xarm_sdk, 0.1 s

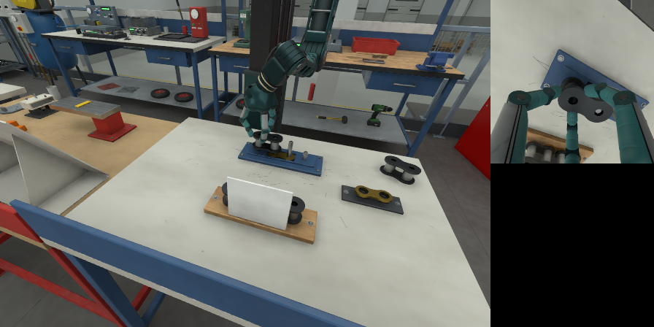R 37 -362 81, 3 1 -100, 98 20 3, 41, tips 0 -28 152, 26 15 151, -26 15 152. Base. Camera 313 -929 441, -40 69 -61, 86 51 2
arm.set_servo_cartesian([37.1, -361.8, 80.6, 178.4, -0.2, 101.7])
arm.set_gripper_position(238)
arm.move_thumb(0.0, -27.7, 152.0)
arm.move_index(25.9, 14.9, 151.4)
arm.move_middle(-25.5, 14.7, 151.8)
base.move(0.0, 0.0, 0.0)

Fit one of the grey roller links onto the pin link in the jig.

arm.set_servo_cartesian([37.2, -360.8, 69.8, 178.1, -0.1, 101.7])
arm.set_gripper_position(153)
arm.move_thumb(1.0, -6.6, 143.0)
arm.move_index(-20.1, 0.9, 120.9)
arm.move_middle(21.0, -0.3, 119.8)
